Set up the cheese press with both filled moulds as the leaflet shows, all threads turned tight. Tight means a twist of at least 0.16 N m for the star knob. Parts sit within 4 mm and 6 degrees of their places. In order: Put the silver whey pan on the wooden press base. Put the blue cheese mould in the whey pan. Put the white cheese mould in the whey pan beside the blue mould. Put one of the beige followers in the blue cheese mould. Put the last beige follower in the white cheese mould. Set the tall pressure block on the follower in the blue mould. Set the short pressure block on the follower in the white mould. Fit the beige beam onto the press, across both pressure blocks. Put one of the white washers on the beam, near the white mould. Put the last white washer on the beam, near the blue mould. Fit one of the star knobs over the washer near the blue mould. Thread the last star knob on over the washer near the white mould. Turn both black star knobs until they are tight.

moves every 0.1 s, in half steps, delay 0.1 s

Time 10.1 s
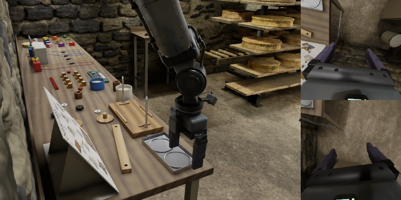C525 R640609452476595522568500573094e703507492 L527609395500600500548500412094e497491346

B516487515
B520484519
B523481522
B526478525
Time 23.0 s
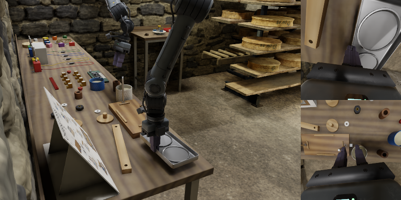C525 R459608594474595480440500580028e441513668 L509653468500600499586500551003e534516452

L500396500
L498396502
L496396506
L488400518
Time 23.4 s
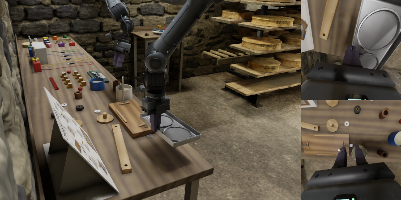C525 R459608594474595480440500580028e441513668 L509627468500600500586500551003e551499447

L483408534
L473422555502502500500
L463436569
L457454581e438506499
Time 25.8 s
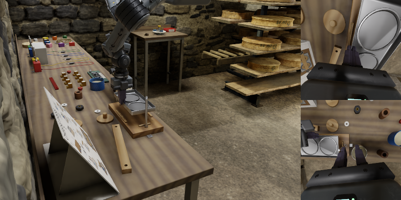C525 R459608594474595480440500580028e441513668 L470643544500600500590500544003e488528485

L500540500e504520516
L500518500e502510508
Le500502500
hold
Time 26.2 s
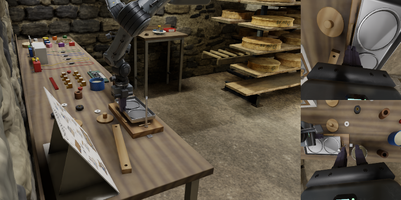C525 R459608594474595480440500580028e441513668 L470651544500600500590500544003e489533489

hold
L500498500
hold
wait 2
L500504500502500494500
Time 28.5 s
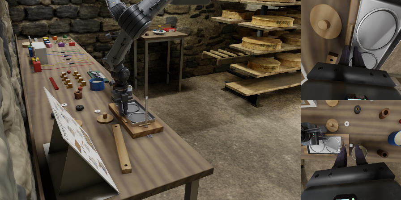C525 R459609594474595480440500580028e441513668 L471656544503600501589497545016e489536491

R465524541500516500500e509494540 L490462492502488502500
R453534555500522500500 L484460486506476504500
R447540565500524500500 L480464480506470504500
R441542569500528502500 L478472480506468506504
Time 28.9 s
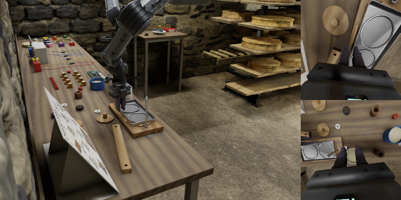C525 R450615604472595484452500588028e443513676 L467648541501600504583497556018e490532486

R439542571500528502500 L476474482506466506500
R441542569500528500500 L478476478506466506500
R441542571500528500500 L474474478506466508500
R441542569500528502500e514502526 L476474478506466508500
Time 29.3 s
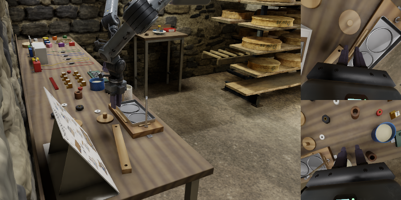C525 R436624620469595491472500596028e448514688 L462642537494599508566498575020e495529478

R441544569500528502500 L476476478504468508500
R441542569500528502500 L476476478504468508504
R445540567500526500500 L476476478504466508500
R451536559500522500500 L476474476502466508505
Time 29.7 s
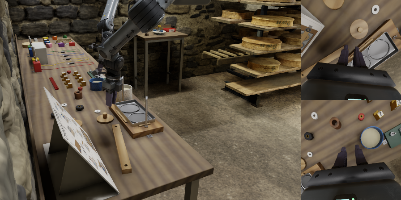C525 R423634635467594498493500600028e451515693 L457636532486599509544498590020e500527472

R463526545500518502500 L476474476502466510500
R477516530500512502500 L476474476502466510500
R488508514500506500500 L476474476500468508500
L474474476500468508500
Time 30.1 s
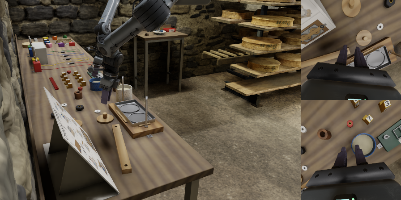C525 R416640644466594502505500600028e453517694 L451630527477597506519499598025e504525468

L474474476500466510500
L478476474498466510503
L482478480498472508500
L486484486500480506500
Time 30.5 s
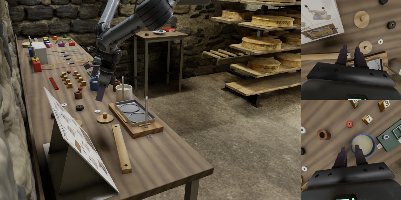C525 R416640644467594502505500600028e453518694 L446625521469595498494500600025e506524466

L492492492500490502500
hold
hold
hold
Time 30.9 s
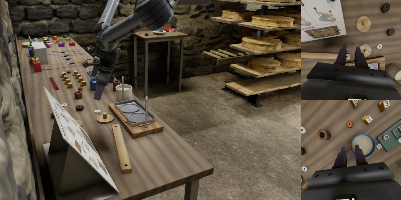C525 R416640644466594502505500600028e453518694 L444623520468595496487500599028e506524466

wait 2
R500516500
R500534500
R504550498
R502556498e497530470
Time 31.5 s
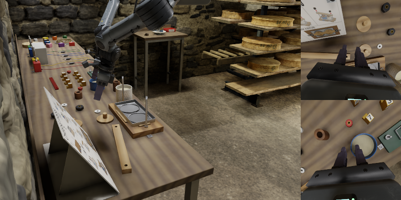C525 R416645644467594502505500600028e453520692 L444623520468595496488500599028e506524466

R502550500 Le496494500
R500536500
R500518500
hold
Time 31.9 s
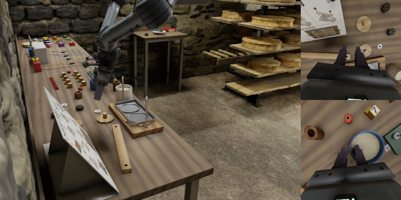C525 R416654644467594502505500600028e453526686 L444623520468595496488500599028e505523466

R500500500
R500500500500500500472
hold
hold
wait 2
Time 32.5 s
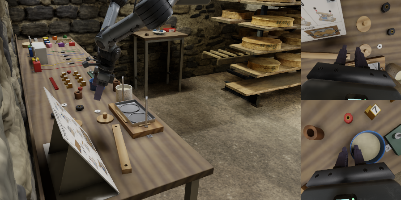C525 R416655644467594502505500600008e453526686 L444623520468595496488500599028e506523466

hold
hold
hold
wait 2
R500484500
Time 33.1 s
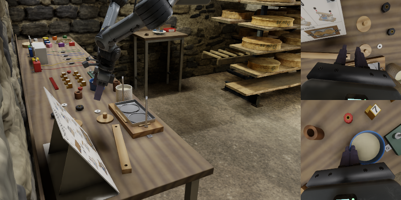C525 R416655644466594502505500600005e453526686 L444623520468595496488500599028e506523466

R500464500
R496436502
R500414500
R512406490500496500500
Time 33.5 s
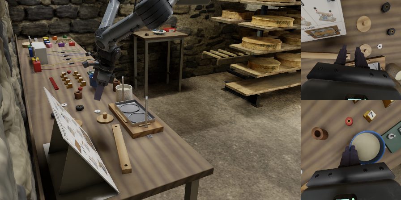C525 R416642644467594502505500600005e453519693 L444623520468595496488500599028e506523466

R528414477500490500500
R553446459500480500500e498474512
R575480443500474500500e492496490
R585496436500472500500
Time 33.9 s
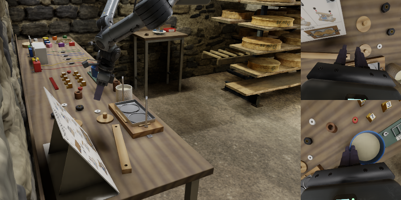C525 R425629637466594498494500600005e453512697 L444623520468595496488500599028e506523466

R583498436500470500500
R583498436500470500500
R583498436502470500500
R583496436502472500500
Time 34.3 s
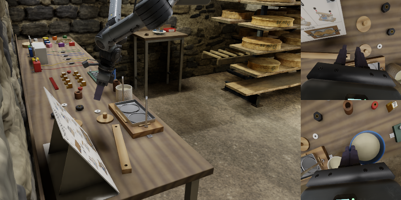C525 R446629621468594489469500595005e451517690 L444623520468595496488500599028e505524466

R583496436500472500500e485524452
R585498438500470500500e487526446
R585498438500470500500e491530442
R585498438500472500500e493534438
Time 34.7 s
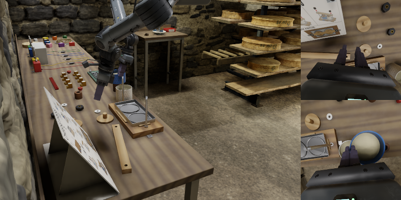C525 R463629609470594483451500587005e448522682 L444623520468595496488500599028e505524466

R585498438500472500500
R583496436502470500500
R583496436502470500500
R579498431500470500500
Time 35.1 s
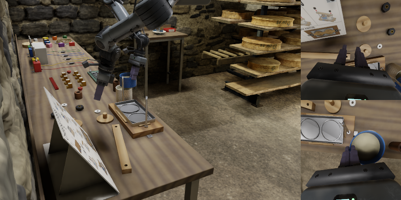C525 R482628595475594477432500574005e448530668 L444623520468595496488500599028e505524466

R571498425500470500500
R554496415500472500500
R540496405500472500500
R524498400500472500500
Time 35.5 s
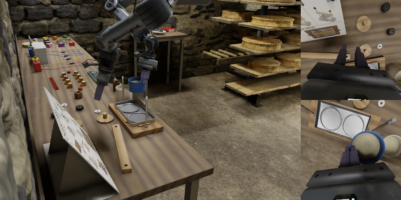C525 R497628574482594472416500554005e453540646 L444623520468595496488500599028e505524466

R512496398500474500500
R508496398500474502500
R508496398500476502500
R508496398500476500500
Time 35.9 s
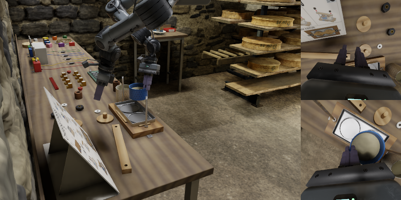C525 R500628554487594469408500538005e456540632 L444623520468595496488500599028e505524466

R506502402500476500500
R505528430500482502500
R503554462500490502500
R500556486e524520492
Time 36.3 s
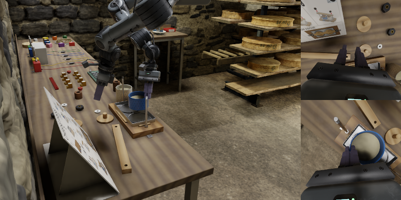C525 R501632535492594468403500523005e462539616 L444623520468595496488500599028e505524466

R498540498e520526510
R498522504e510518512
Re502506506
hold
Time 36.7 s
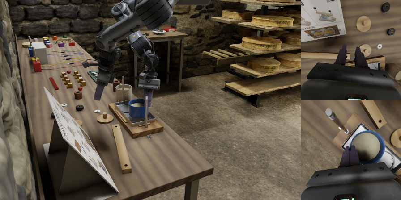C525 R501640534493594467403500523005e466543616 L444623520468595496488500599028e505524466

hold
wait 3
R500510500500500502500
R498522500
R498526500
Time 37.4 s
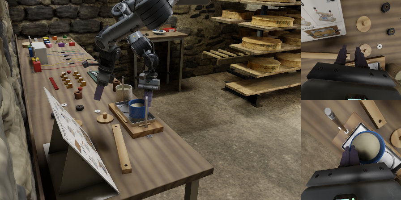C525 R501642534492594467403500523005e467544615 L444623520468595496488500599028e505524466

R498524500e514516506
R500514500
hold
R498498500
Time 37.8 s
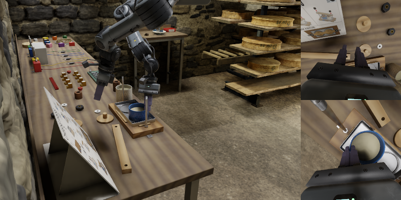C525 R501646534492594467403500523005e469546616 L445623520468595496488500599028e505524466

hold
R500500500500500500512
hold
hold
hold
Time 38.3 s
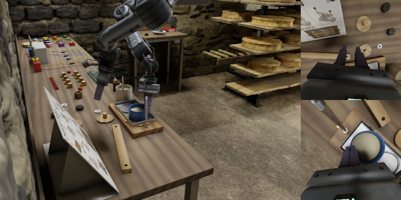C525 R501646534493594467403500523007e469546616 L444623520468595496488500599028e506524466

hold
hold
Le492492500
Le482480500
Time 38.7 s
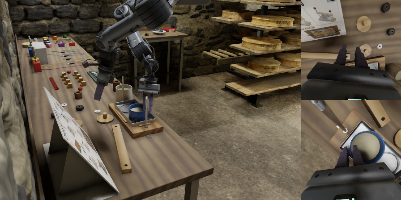C525 R501646534492594467403500523017e469546616 L444623520468595496488500599028e505523466

Le476472502
Le472468505
Le472468507
hold
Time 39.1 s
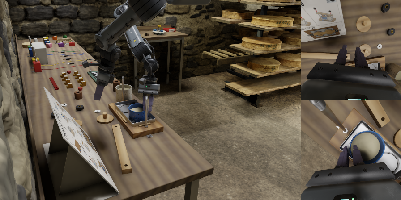C525 R501646534492594467403500523017e469546616 L444623520468595496488500599028e501518466

hold
hold
hold
hold
L500486500
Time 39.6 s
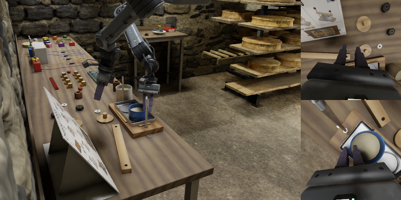C525 R501646534492594467403500523017e469546616 L444623520468595496488500599028e499516467

L500470500e498480492
L498450498e498470490
L500440500
L500448500
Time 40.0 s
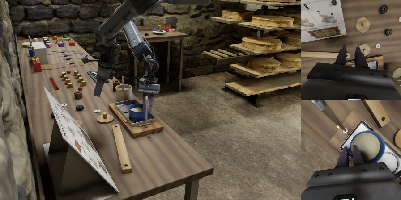C525 R501646534492594467403500523017e469546616 L444615520468595496488500599028e499510464

L500464500
L500482502
L500494500
hold
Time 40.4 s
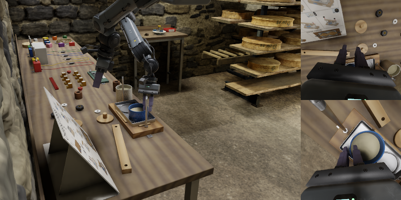C525 R501646534492594467403500523017e469546616 L444608520468595496488500599028e499508463

hold
hold
L498504504
L492508514498506500500
L485512528498512500500
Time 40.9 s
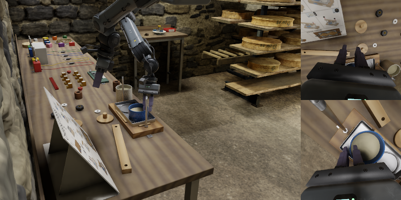C525 R501646534492594467403500523017e469546616 L444608520468595496488500599028e499508464

L479516542498518498500
L473522559498524498500
L469526575498528498500
L470528591500532498500e453532563
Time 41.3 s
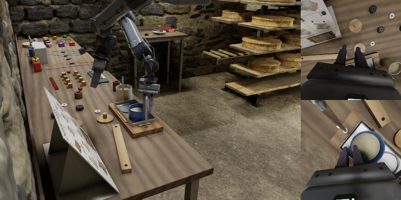C525 R501646534492594467403500523017e469546616 L440612529469595499501502600028e492511470

L470530605500536498500e455538571
L472528617500538500500e454536583
L476526626500540500500e456532589
L482522632500540502500e464532593
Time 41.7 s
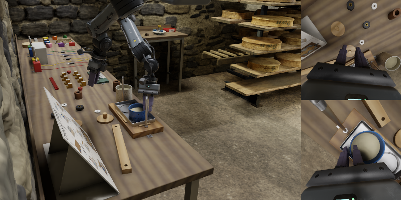C525 R501646534492594467403500523017e469546616 L432619556471595508532502595028e479520492

L488518636502538502500e470528595
L494514636504536502500e478526594
L502508630504534502500e484522588
L508502620504532502500e489518580
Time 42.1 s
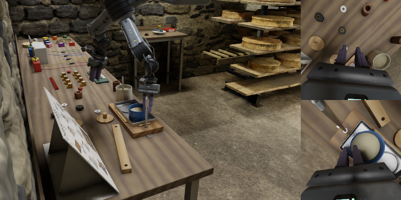C525 R501646534492594467403500523017e469546616 L430623582474595516555501583028e474525508

L510500604504528502500e495514570
L510498586504522504500e499510558
L509498566504516504500e501508544
R500500500 L507498542502510502500e501506528
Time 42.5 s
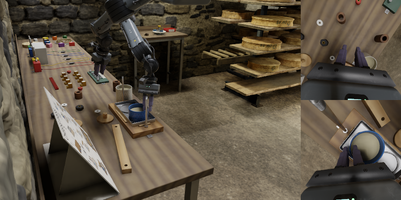C525 R501646534492594467403500523017e469546616 L432623606476594524572500570028e472528524

L502498520502506500500
hold
L500500500500500500500
hold
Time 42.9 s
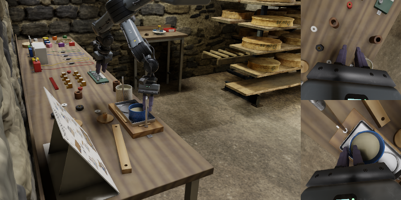C525 R501646534492594467403500523017e469546616 L433623612477594527576500565028e472529528

hold
L498498482500494500500
R500498500 L493494462500488500504
R500486498 L487490436500482500500
